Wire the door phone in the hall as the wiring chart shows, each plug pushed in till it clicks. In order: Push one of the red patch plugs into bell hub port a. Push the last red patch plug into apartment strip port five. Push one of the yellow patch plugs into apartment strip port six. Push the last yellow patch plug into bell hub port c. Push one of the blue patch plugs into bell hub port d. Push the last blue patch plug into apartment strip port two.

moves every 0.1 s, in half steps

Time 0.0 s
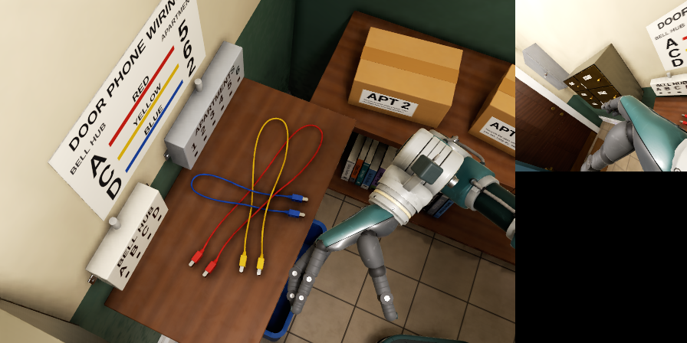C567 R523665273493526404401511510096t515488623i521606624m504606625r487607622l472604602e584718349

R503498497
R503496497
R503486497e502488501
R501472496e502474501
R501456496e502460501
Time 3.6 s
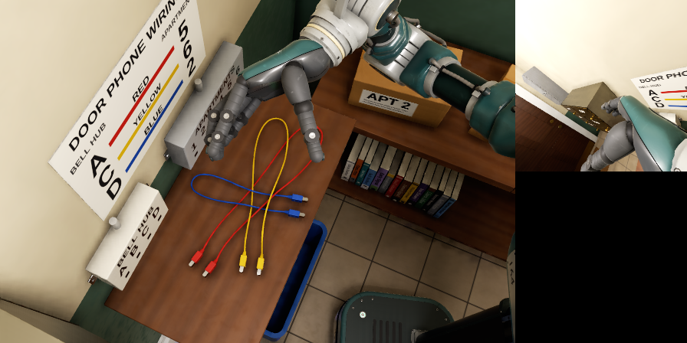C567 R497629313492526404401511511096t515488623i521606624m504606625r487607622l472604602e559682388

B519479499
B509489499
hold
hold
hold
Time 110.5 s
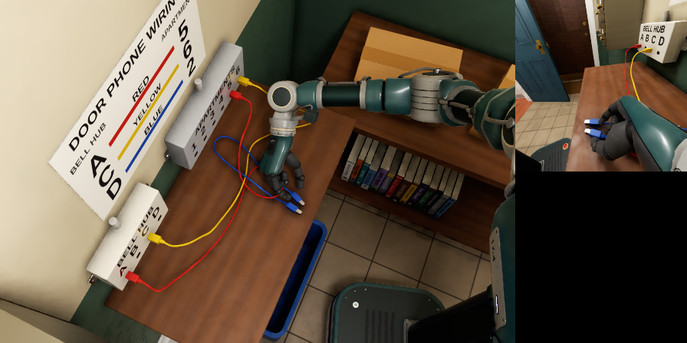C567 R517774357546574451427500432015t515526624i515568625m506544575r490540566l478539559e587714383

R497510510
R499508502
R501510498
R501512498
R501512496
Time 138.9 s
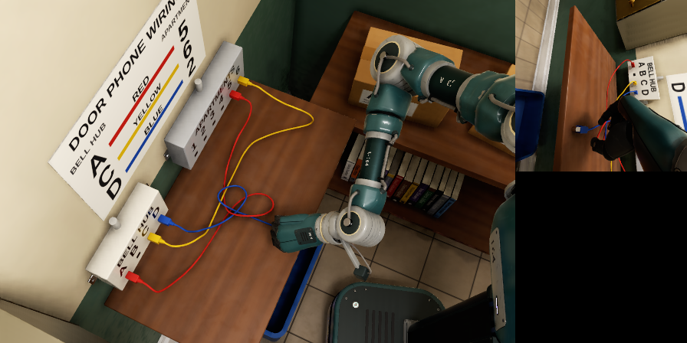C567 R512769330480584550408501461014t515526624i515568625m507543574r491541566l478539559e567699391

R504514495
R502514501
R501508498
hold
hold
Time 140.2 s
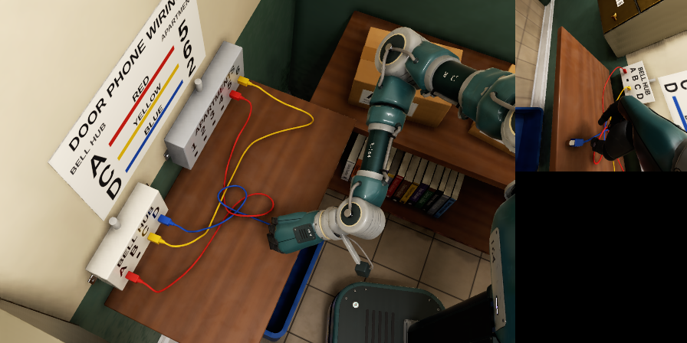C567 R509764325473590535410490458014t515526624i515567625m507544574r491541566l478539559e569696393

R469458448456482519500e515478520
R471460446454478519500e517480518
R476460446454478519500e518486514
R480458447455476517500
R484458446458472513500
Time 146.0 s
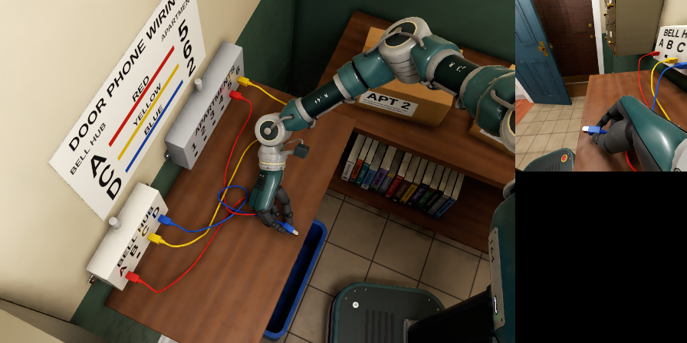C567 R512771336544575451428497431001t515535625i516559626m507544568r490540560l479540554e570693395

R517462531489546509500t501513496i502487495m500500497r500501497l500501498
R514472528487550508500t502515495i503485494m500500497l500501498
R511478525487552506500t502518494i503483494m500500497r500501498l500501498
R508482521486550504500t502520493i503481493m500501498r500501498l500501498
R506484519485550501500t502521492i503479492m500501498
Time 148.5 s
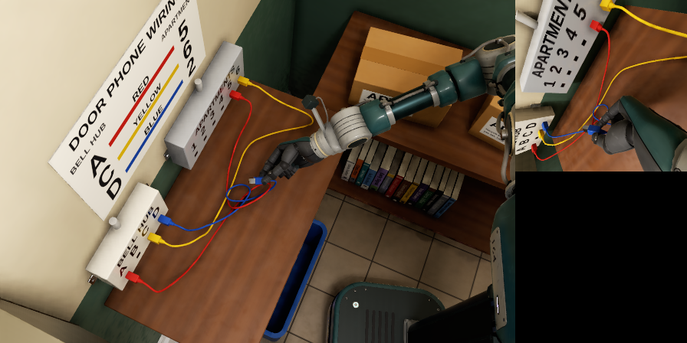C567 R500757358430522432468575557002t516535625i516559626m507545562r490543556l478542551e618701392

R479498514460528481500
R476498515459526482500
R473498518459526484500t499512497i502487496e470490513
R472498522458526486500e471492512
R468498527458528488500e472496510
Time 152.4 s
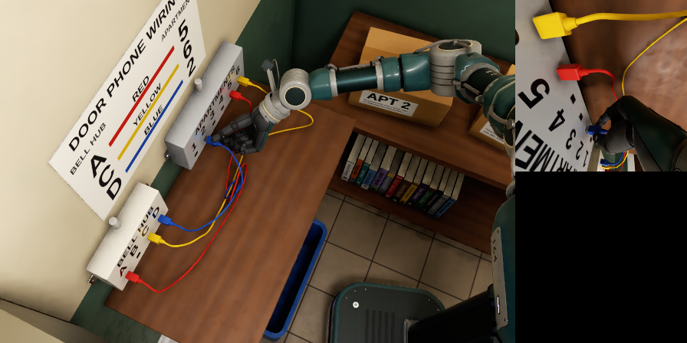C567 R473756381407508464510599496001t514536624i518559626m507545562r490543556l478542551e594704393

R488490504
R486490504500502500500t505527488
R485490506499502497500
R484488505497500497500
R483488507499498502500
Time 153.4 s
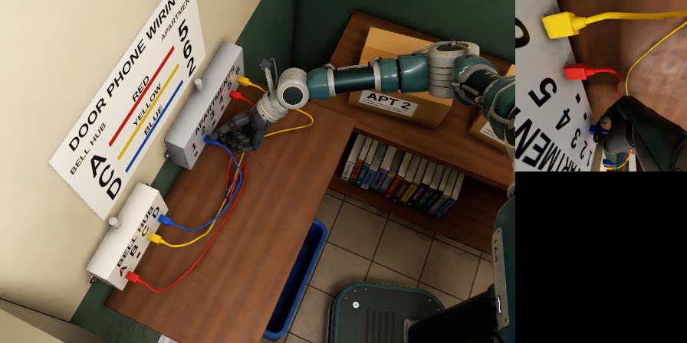C567 R472756382407508465509599497000t514538624i516560627m507545562r490543556l478542551e592705392

R484488505498502499500
R483488507499498502500
R483490507501498504500
hold
Rt504527488
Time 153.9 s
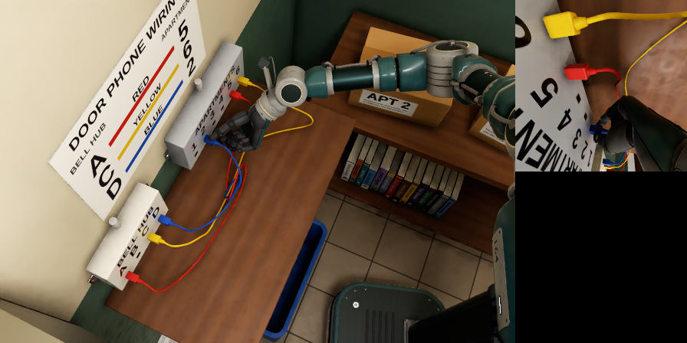C567 R471755382407509464511599496000t514538624i516560627m507545562r490543556l478542551e592704393

hold
hold
R489490503
R496492499
R501494496
R504494495
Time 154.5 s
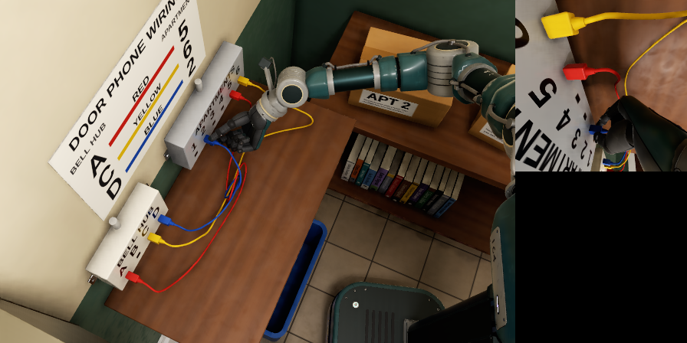C567 R472755382407508464511599496000t514538624i516560627m507545562r490543556l478542551e593704393

R506496494
R506496494
hold
R506496496
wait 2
Rt502514495i502484494
Rt499500500i500499500
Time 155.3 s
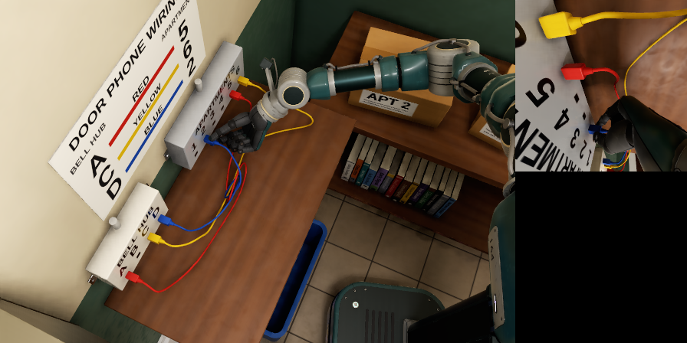C567 R472755381407508465510599496000t515537624i517560627m507545562r490543556l478542551e594704393

Rt500499500i500501500
Rt500498500i500501500
Ri500501499
Rt500497500i500501499
Rt500492500i499506499m500499504r500499502l501498502
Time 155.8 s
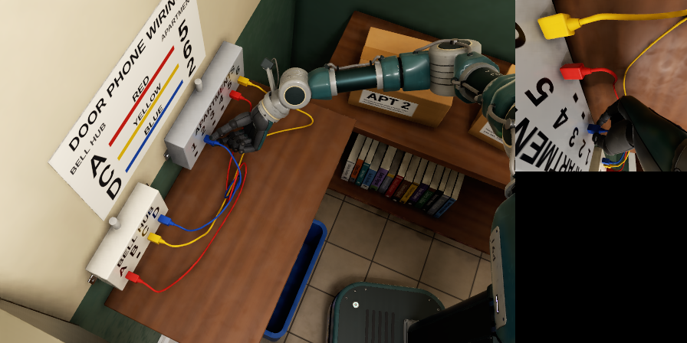C567 R473755381407508465510599496005t515535624i517564627m507545562r490543556l478542551e594704393

Rt500487500i498512498m500499506r500498506l500499503
Ri498509499r500499505l501498506
Ri499504499m499500506r500499503l500499504
Rt500497500m499500506r500500502
Ri500499500r500500502l500500502
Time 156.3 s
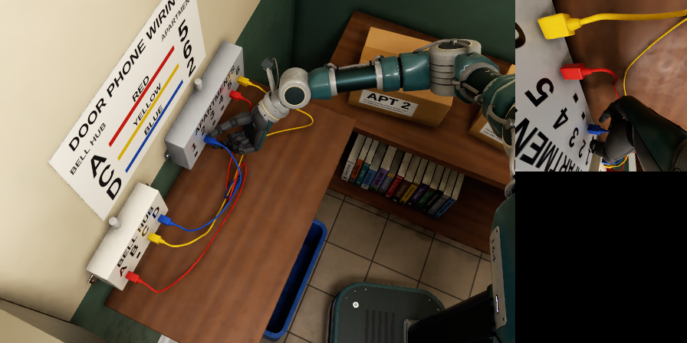C567 R473755381407508465510599496021t515522624i515573625m506544571r490541562l478540556e594704393

R511498499r500500502
R524496504r500500502e518486514
R545494511m500500501r500500502l501500501
R563494519
R577488523498500499500r500500502l500500501
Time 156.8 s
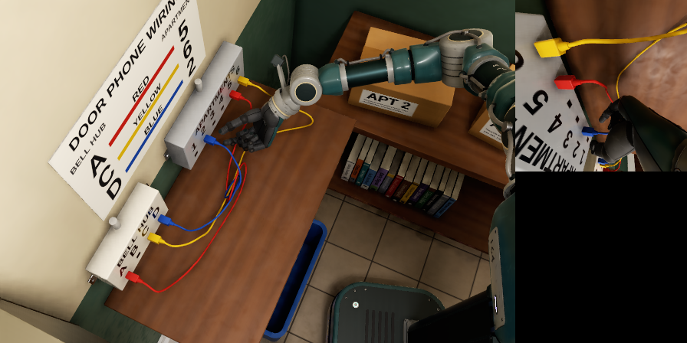C567 R480755384407508465510599496022t515522624i515573625m506543574r490541565l479540558e601700397

R582476527496502501500r500499501
R573454520496502501500r500499501l500499501
R556432508496502501500
R540418486
R528420465502500501500
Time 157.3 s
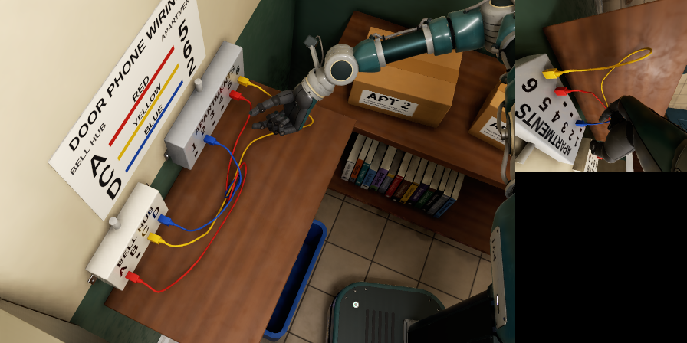C567 R497742388406507466510599492022t515522624i515573625m506543574r490540566l479539560e615681405

R529434451504498499500
R535454444504496499500e520446509
R539472452504496501500e547506486
R536480468e559542473
R526484479e549542474
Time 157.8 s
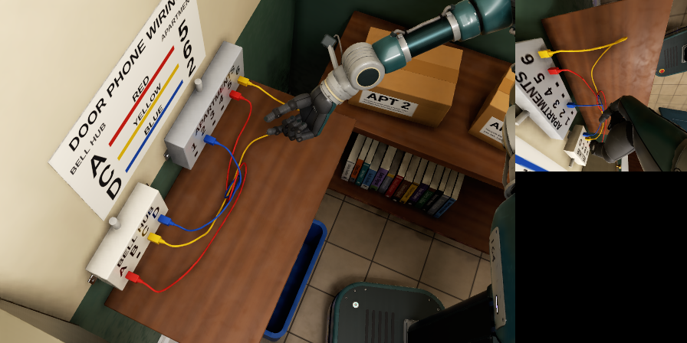C567 R505730377407508464510599496022t515522624i515573625m506543574r490540566l479539560e622671406

R514488488e530530480
R505494491e516518489
Re508510494
hold
R501498498
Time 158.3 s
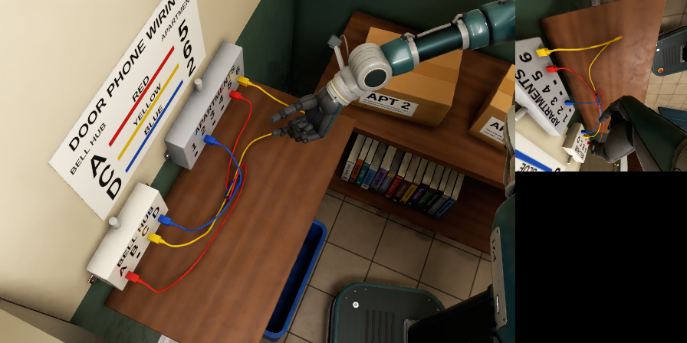C567 R507729376407508464510599496022t515522624i515573625m506543574r490540566l479539560e626676403

hold
hold
hold
hold
hold
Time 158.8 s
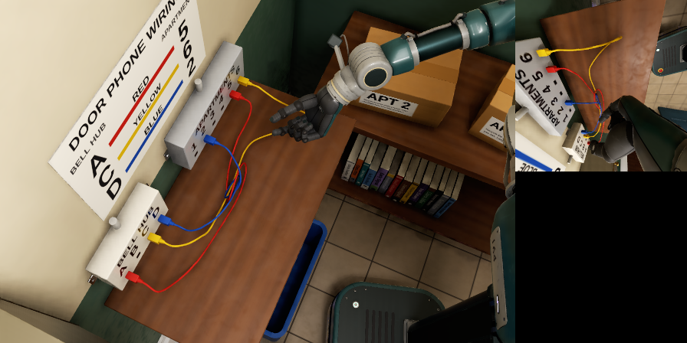C567 R507729376407508464510599496022t515522624i515573625m506543574r490540566l479539560e626676403

hold
hold
hold
hold
hold
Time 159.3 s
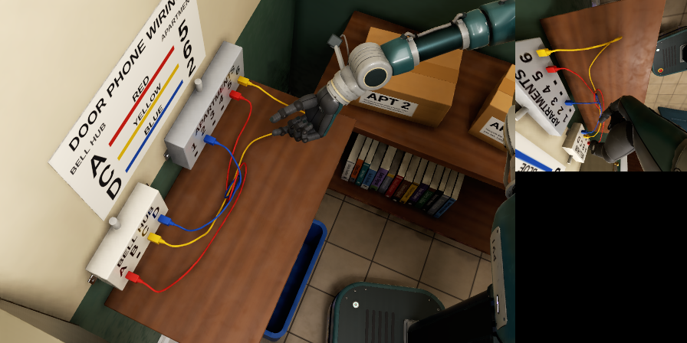C567 R507729376407508464510599496022t515522624i515573625m506543574r490540566l479539560e626676403

done
